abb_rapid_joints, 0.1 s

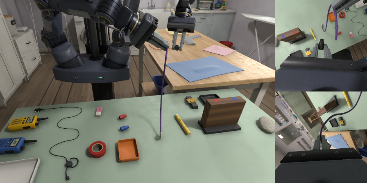R joints -39 65 19 45 16 48 56, 467 374 1138, -6 84 -53, -38 -52 -77, 5. L joints 51 -7 5 103 19 58 -76, 366 445 1101, 50 -18 -85, -32 -95 0, 18. Torso joints 518. Camera 1080 266 1326, -85 1 -53, 1 100 0
T_ROB_R: MoveAbsJ [-38.6,65.1,19.2,45.0,15.9,48.0,56.1], vmax, fine, tool0;
T_ROB_R: g_MoveTo 5.2;
T_ROB_L: MoveAbsJ [50.5,-7.2,5.4,102.7,19.2,58.3,-75.7], vmax, fine, tool0;
T_ROB_L: g_MoveTo 18.2;
Set_torso [517.7];

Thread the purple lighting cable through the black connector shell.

T_ROB_R: MoveAbsJ [-39.6,65.5,17.7,44.8,16.7,40.8,59.8], vmax, fine, tool0;
T_ROB_R: g_MoveTo 0.0;
T_ROB_L: MoveAbsJ [50.1,-7.5,6.1,102.4,18.9,58.0,-73.8], vmax, fine, tool0;
T_ROB_L: g_MoveTo 0.0;
